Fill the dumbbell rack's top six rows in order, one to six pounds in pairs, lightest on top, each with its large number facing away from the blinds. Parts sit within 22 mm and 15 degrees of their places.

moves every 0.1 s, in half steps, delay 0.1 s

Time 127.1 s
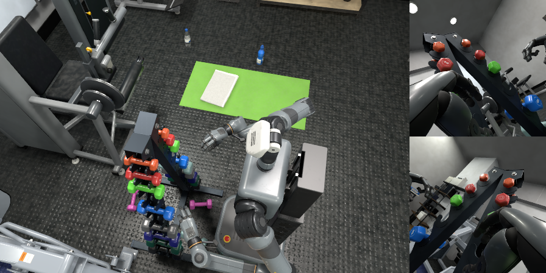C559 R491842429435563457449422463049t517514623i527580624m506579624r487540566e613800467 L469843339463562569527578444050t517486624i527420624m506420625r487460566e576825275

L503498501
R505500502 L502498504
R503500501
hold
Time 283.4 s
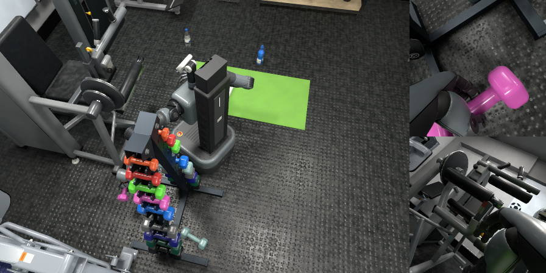C559 R445943640423563490438422490052t517512623i527581625m506581624r478644597e570912608 L341987430434575503425433504018t517463621i526428625m506428625r487458557e388857464

R501456502e500458500 L503442501e498448505
R503458501e500458500 L504444500e500450504
R503462501e500460500 L501448502e500452504
R501462502e500460500 L504450498e499454503
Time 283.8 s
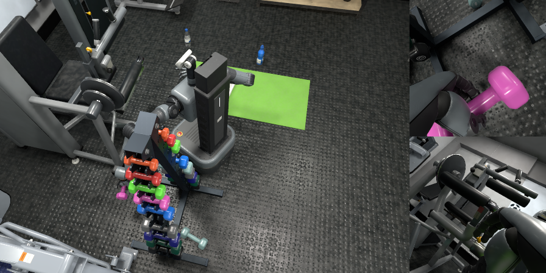C559 R445935640423563490438422490052t517512623i527581625m506581624r478644597e570905608 L340979430433574504426433504018t517463622i526428625m506428625r487458557e388850464

R501458502e500458500 L504446498e498450505
R503458501e500458500 L503446501e498450505
R503462501e500460500 L504448500e500452504
R501464502e500462500 L503450501e499454503
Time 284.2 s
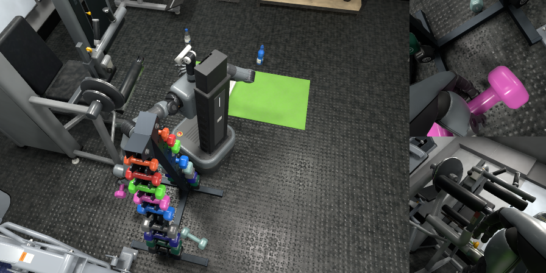C559 R445925640423563490438422490052t517512623i527581625m506581624r478644597e570894608 L341969430434575503425433504018t517463621i526428625m506428625r487458557e388839464

R501460502e500460500 L503446501e500450504
R503462501e500460500 L503448501e500452504
R503460501e500460500 L503446501e498452505
R503462501e500462500 L504450500e499454503
